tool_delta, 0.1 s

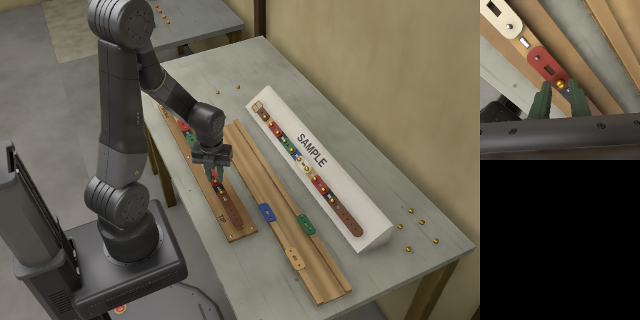R -124 962 914, 0 100 0, 98 0 -19, 22. Base. Camera 1020, -4 70 71, 100 5 0

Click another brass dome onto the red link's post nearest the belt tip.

R500501499500500500478 B500500500
